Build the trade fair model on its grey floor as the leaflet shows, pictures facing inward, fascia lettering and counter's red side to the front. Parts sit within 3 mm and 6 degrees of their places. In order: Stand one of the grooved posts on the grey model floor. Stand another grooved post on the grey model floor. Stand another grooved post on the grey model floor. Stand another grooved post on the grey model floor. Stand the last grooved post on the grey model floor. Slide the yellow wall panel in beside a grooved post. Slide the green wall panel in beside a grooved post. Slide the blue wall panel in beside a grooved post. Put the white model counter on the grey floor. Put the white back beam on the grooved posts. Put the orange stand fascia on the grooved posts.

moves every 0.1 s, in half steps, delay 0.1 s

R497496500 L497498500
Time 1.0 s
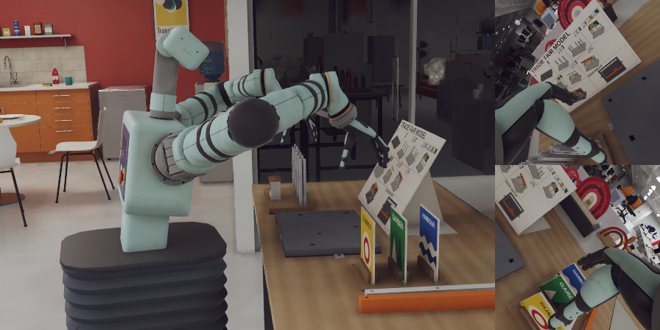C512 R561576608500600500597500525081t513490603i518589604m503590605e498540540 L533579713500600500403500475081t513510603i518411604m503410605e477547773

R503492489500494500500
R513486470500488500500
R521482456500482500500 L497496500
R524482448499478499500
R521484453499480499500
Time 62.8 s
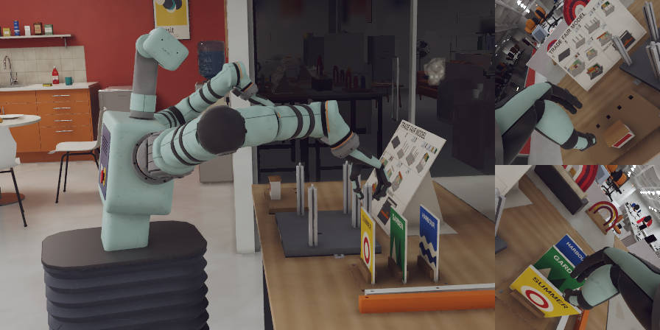C512 R562591594500600500600500503027t513520604i518559605m503560605e483544543 L509574767501600498400501494044t510489604i517432606m503432605e428569794

L466486573e455498506
L473488555501496501500e472498503
L482490538
L490494518503498500500
hold
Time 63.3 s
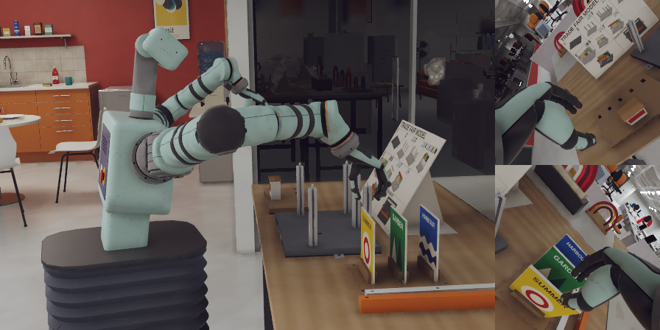C512 R562591594500600500600500503030t512518604i518560605m503561605e483544543 L503572781501600499400501491044t510489604i517432606m503432605e420568795

L497498500
hold
R497498500
R499512501
R499530501
R497544500
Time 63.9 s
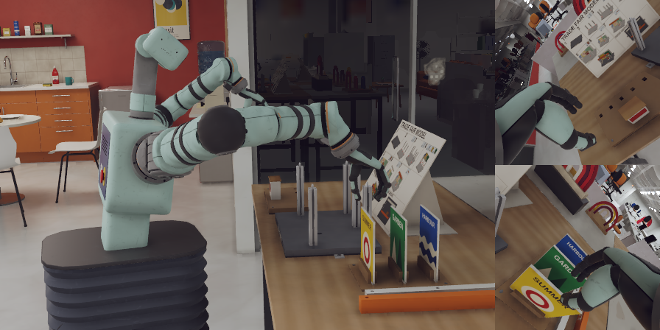C512 R562593595500600500600500503030t512518604i518560605m503561605e484544543 L503572781501600500400501491044t510489604i517432606m503432605e420568795

R499552499
R499556499
R497556500
R497548500
R497540500
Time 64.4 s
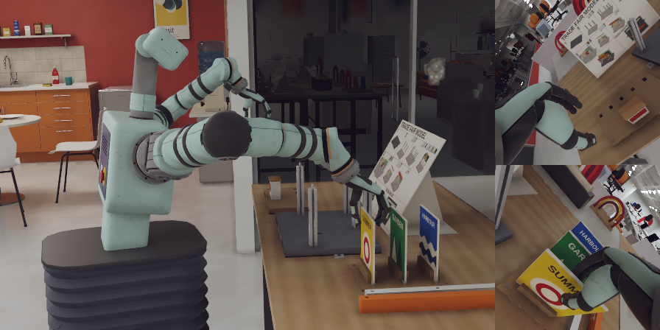C512 R562609595500600500600500503030t512518604i518560605m503561605e486547543 L503572781501600500400501491044t510489604i517432606m503432605e420568795

R497534500
R499526499
R499514499
hold
hold
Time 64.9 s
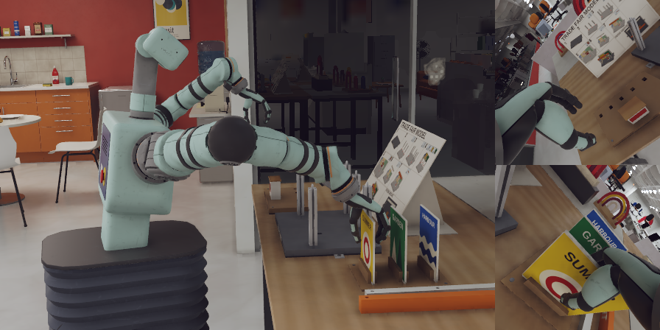C512 R562616595500600500600500503030t512518604i518560605m503561605e488549544 L503572781501600500400501491044t510489604i517432606m503432605e420568795

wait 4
R499496499
hold
hold
Rt501507500i500493500m500494500
Rt502515500i501491501m500490502
Ri500491500m500490501
Rt501509500i500491500m500490500
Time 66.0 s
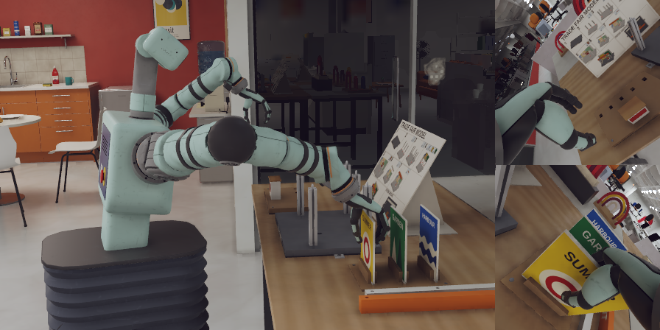C512 R562616595500600500600500503015t514527605i518554606m503554606e488549544 L503572781501600500400501491044t510489604i517432606m503432605e420568795

Ri499493500
Rm500496499
Rm500498499
Rt499502499m500497498
Rt499503499i501498499m500497498
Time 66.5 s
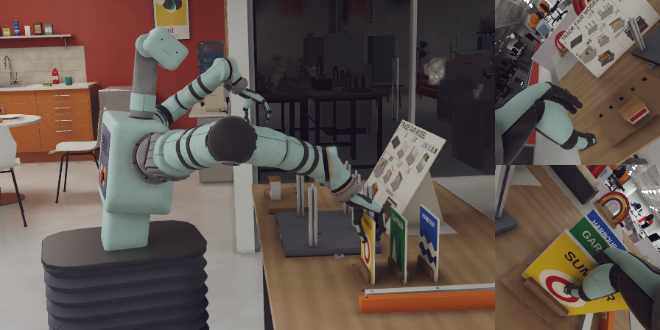C512 R562616595500600500600500503003t514532605i517546606m503547606e488549544 L503572781501600500400501491044t510489604i517432606m503432605e420568795

Rt498504499i501499499m500496498
Rt498505498i501500499
Rt498506498i500500499
R500492500t498507498i499499499
R499468499i499498499m501497500
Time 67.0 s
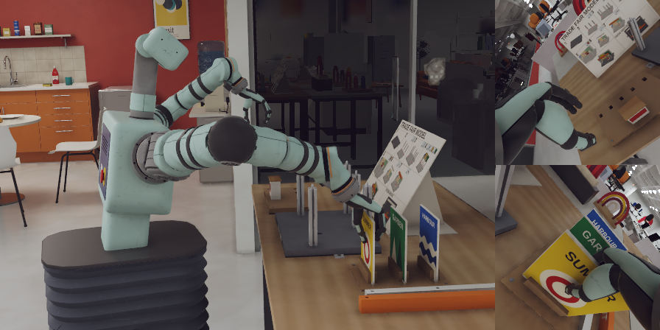C512 R562616595500600500600500503001t513533604i518547605m503546605e488549544 L503572781501600500400501491044t510489604i517432606m503432605e420568795

R499440499t499507498i499497500
R497416500
R497400500
R497396500
R499396499
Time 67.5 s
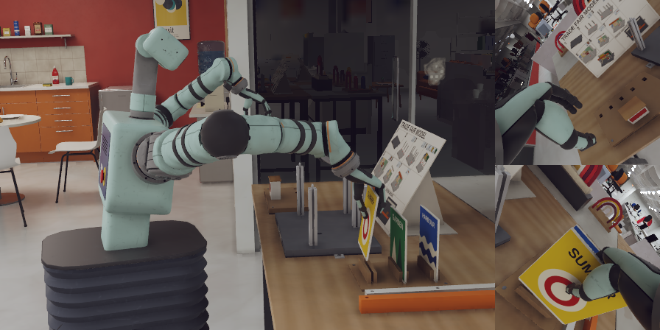C512 R562596594500600500600500503000t512533604i517547606m504546606e484545543 L503572781501600500400501491044t510489604i517432606m503432605e420568795

R499396499
R500398506
R500410531
R501428558e545482534
R504458581
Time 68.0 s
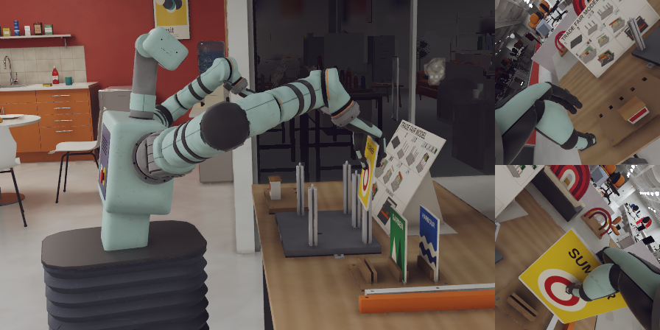C512 R563568601500600500600500503000t512533604i517547606m504546606e489541547 L503572781501600500400501491044t510489604i517432606m503432605e420568795

R504484595
R504498600t498500500i500499500m499500499
R503500602i501498499m499500498
R503500602t498500500i501496498m498499497
R504500600t499501499m499498497
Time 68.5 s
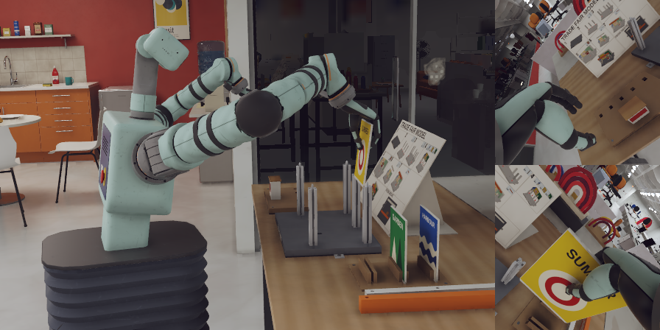C512 R565567629500600500600500503002t511532605i518545605m503547605e505538563 L503572781501600500400501491044t510489604i517432606m503432605e420568795

R504500600t500503498i500496498m500497497
R503502599t501505498i499498499m501497499
R503500599
R504500600
R506500599
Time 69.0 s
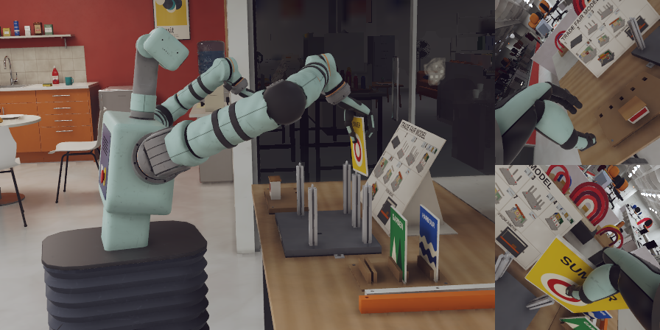C512 R566568655499600500600501503001t511531604i518544604m503545604e517535587 L503572781501600500400501491044t510489604i517432606m503432605e420568795

R504500598
R503500599
R504500598
R504500589
R504500578
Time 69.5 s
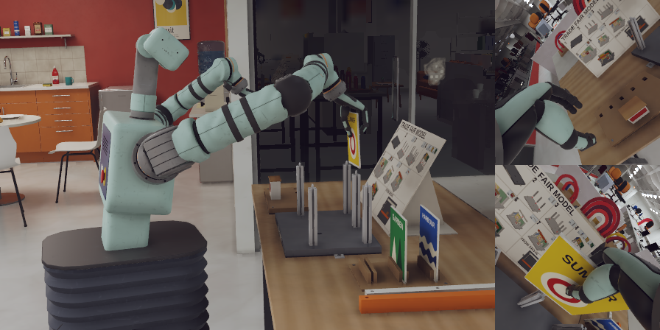C512 R568569683499600499600501503001t511531604i518545604m503545604e520535614 L503572782501600500400501491044t510489604i517432606m503432605e420568795

R503500559
R501498538
R500498517
hold
hold
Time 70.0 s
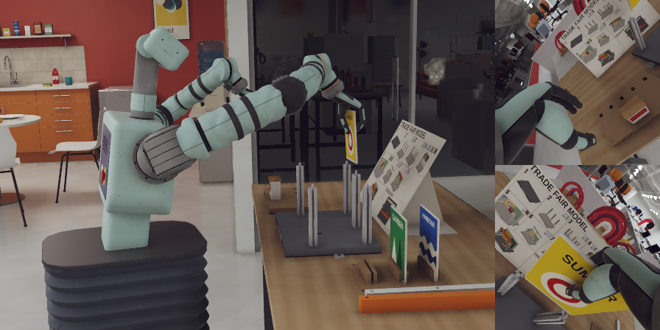C512 R569569696500600500600500503001t511531604i518545604m503545604e519536625 L503572781501600500400501491044t510489604i517432606m503432605e420568795

hold
hold
hold
R499496496
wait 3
R499502496504502501500
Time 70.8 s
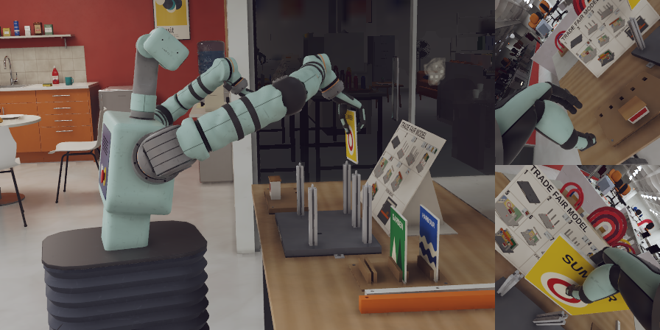C512 R569569695500600500600500503001t511531604i518545604m503545604e519536624 L503572781501600500400501491044t510489604i517432606m503432605e420568795

R500504497507504504500
R501506496508504506500
R501506496507504504500
R499508496503502503500
R497510497
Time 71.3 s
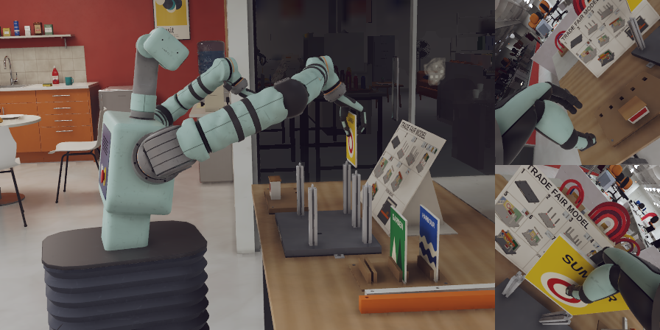C512 R569572695496600506600504500001t511531604i518545604m503545604e520538623 L503572781501600500400501491044t510489604i517432606m503432605e420568795

R497512497
R497510497
R499504496
hold
hold
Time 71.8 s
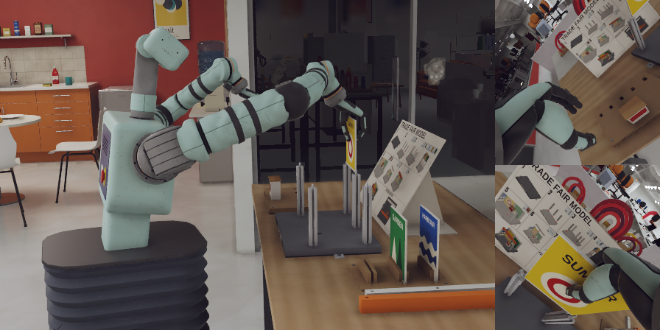C512 R569575695496600505600504500001t511531604i518545604m503545604e520539623 L503572781501600500400501491044t510489604i517432606m503432605e420568795

hold
R497504497
R496510499
hold
hold
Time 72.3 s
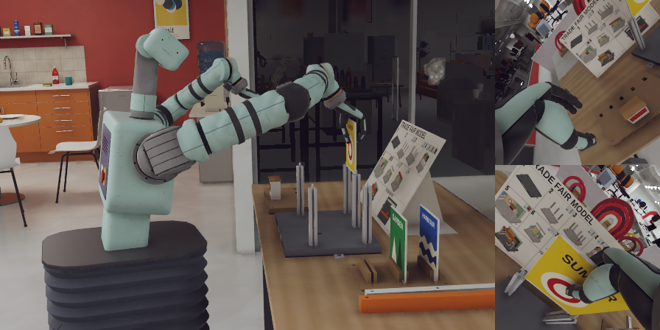C512 R569576695496600505600504500001t511531604i518545604m503545604e521540623 L503572781501600500400501491044t510489604i517432606m503432605e420568795

hold
R499518496
R499540496
R499550496501500501500
R500552497
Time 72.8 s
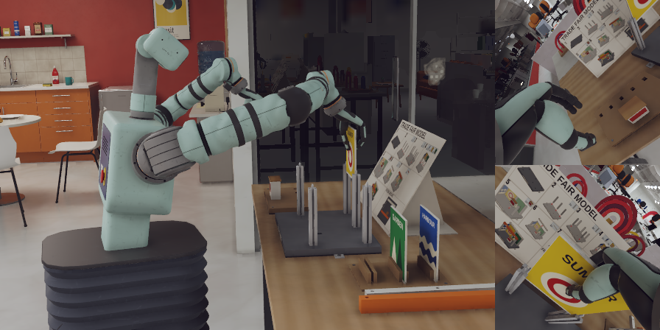C512 R569586695496600506600505500001t511531604i518545604m503545604e522544621 L503572781501600500400501491044t510489604i517432606m503432605e420568795

R500554497
R497552497
R497552497
R499554496
R497552497
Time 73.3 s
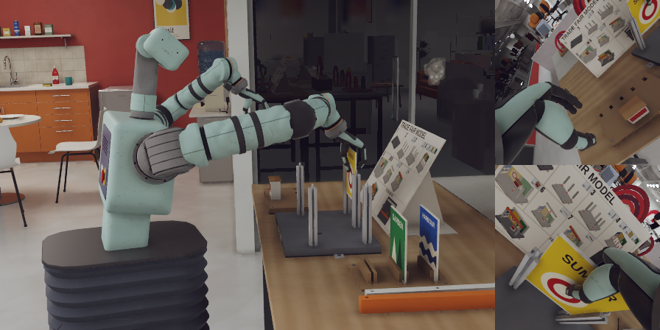C512 R569600695495600506600505500001t511531604i518545604m503545604e524552621 L503572781501600500400501491044t510489604i517432606m503432605e420568795

R497550497
R497542497e501520504
R497530497
R497522497
R497520497
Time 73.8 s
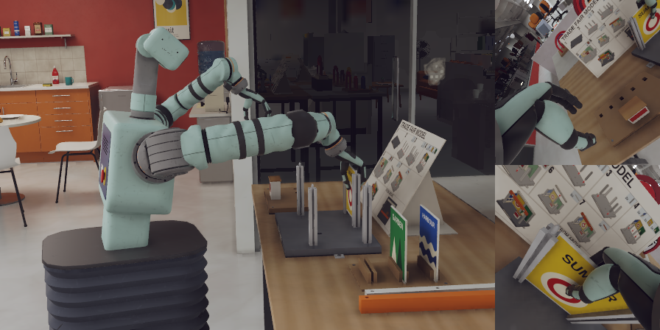C512 R569611695495600506600505500001t511531604i518545604m503545604e525557621 L503572781501600500400501491044t510489604i517432606m503432605e420568795

R500510497
hold
hold
Rt499494500i500507500m500507500
Rt498483499i499509500m500509499
Rt499483499i499509500m500509499
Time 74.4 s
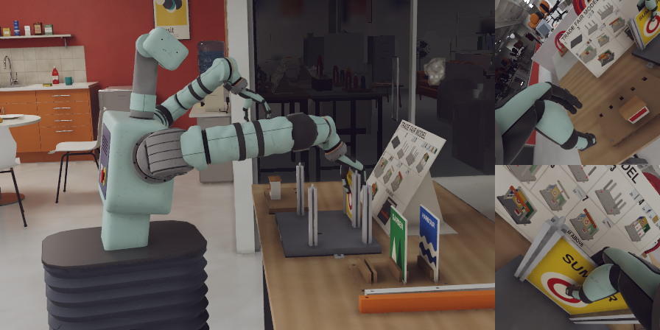C512 R569613695495600506600505500011t510526604i518549604m503550603e525558621 L503572781501600500400501491044t510489604i517432606m503432605e420568795

Rt499486499i500510500m500511500
Rt500497500i501509500m500509501
Rt500502501i501506501m500506502
hold
hold
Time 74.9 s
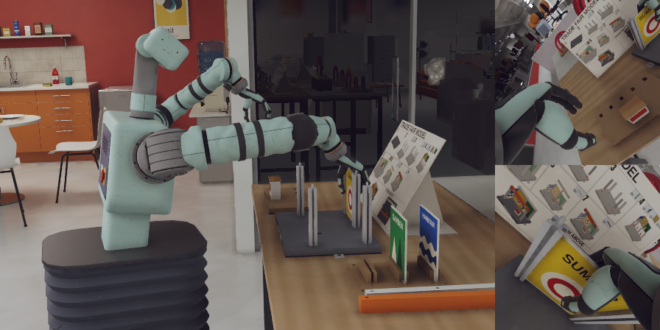C512 R569613695495600506600505500032t510517604i518561605m503562605e525558621 L503572781501600500400501491044t510489604i517432606m503432605e420568795

hold
hold
R497466497
R497432497
R499408496
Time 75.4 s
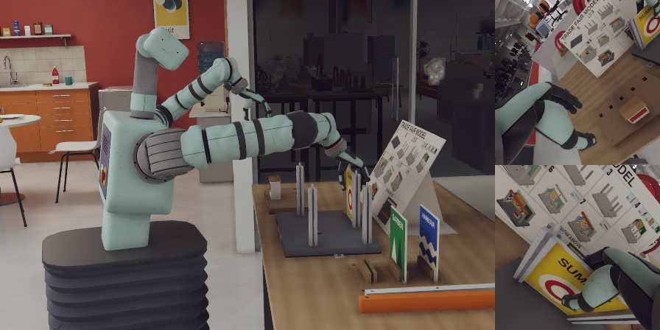C512 R569606695496600506600504500031t510518604i518561605m503562605e524554621 L503572781501600500400501491044t510489604i517432606m503432605e420568795

R499398490
R501408467
R504426439499500499500
R509456412
R510482397499498499500
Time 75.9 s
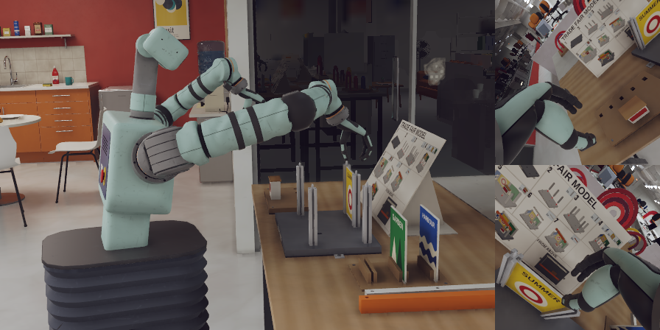C512 R571585683497600506600503500031t510518604i518561605m503562605e523544609 L503572782501600500400501491044t510489604i517432606m503432605e420568795

R510494391
R509496390497500500500
R509496393497500500500
R509498393497498500500
R510496391
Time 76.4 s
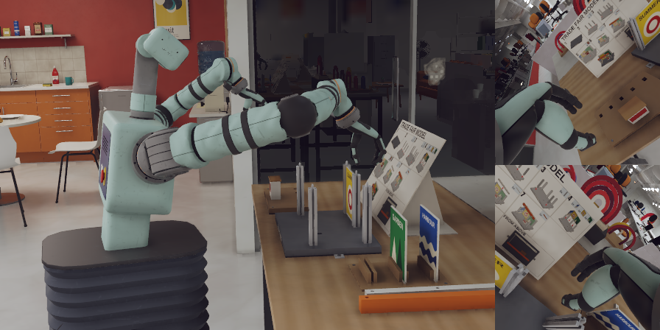C512 R574584651498600504600502502031t510518604i518561605m503562605e519544583 L503572781501600500400501491044t510489604i517432606m503432605e420568795

R510496391497500500500e466500424
R510496391
R509496393497500500500
R509496393
R510496394499498499500
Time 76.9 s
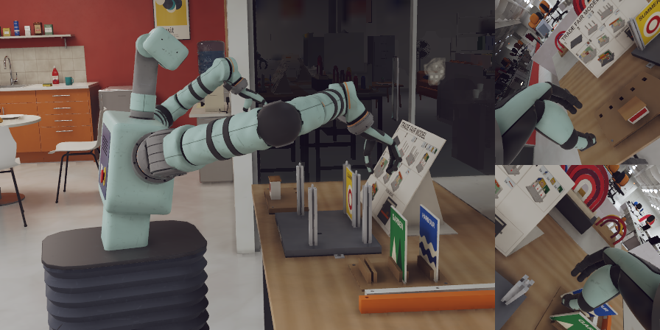C512 R577584621499600502600501502031t510518604i518561605m503562605e508545563 L503572781501600500400501491044t510489604i517432606m503432605e420568795

R510496394497498497500
R509496395
R507506405497500500500
R506518421
R503528452499500499500
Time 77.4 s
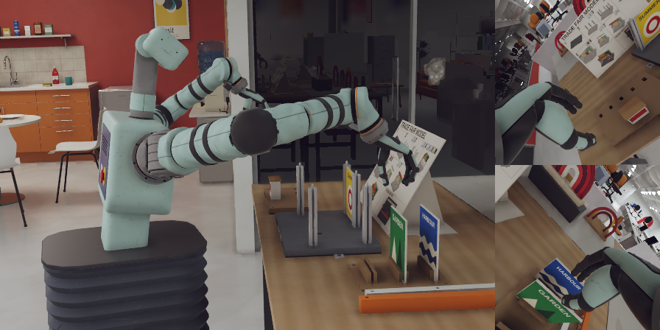C512 R579586597500600501600500503031t510518604i518561605m503562605e497547551 L503572781501600500400501491044t510489604i517432606m503432605e420568795

R501532482
R499520496
hold
hold
hold
hold
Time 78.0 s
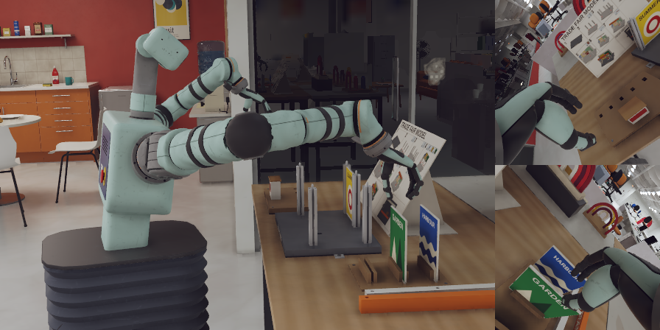C512 R579591595500600500600500503031t510518604i518561605m503562605e496548549 L503572781501600500400501491044t510489604i517432606m503432605e420568795

hold
R499498501
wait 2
R497496500
hold
R497500500
R497514500
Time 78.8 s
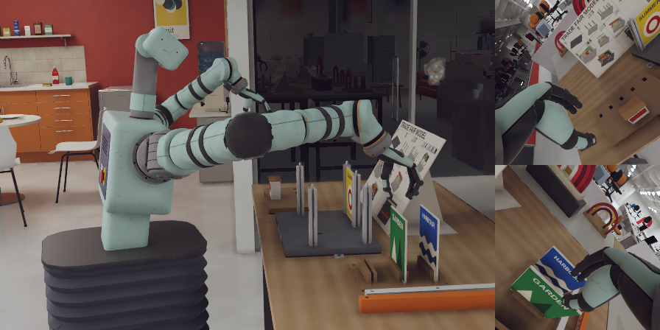C512 R580591595500600500600500503031t510518604i518561605m503562605e496548549 L503572781501600500400501491044t510489604i517432606m503432605e420568795

R499530501
R499544501
R497554500
R497556500
R497554500
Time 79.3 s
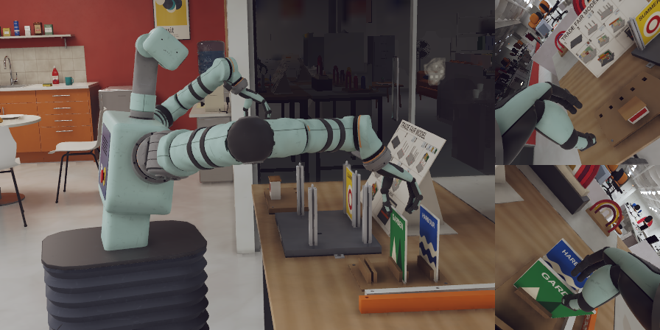C512 R580603596500600500600500503031t510518604i518561605m503562605e497551549 L503572781501600500400501491044t510489604i517432606m503432605e420568795

R499546499
R499540499e507508504
R497534500
R497526500
R497512500
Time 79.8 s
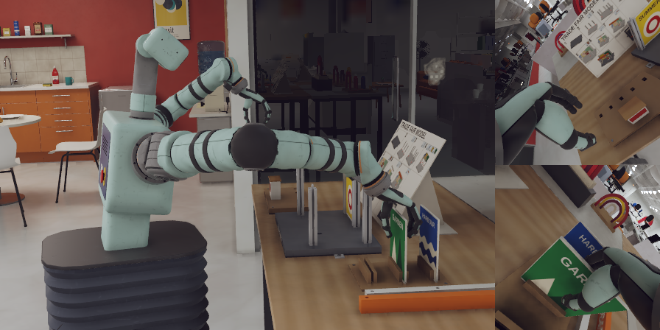C512 R580615596500600500600500503031t510518604i518561605m503562605e498554550 L503572781501600500400501491044t510489604i517432606m503432605e420568795

R497502500
hold
hold
R499496499t501507500i500494500m501494500
Rt502516500i500491501m500491502
Ri500491501m500491502
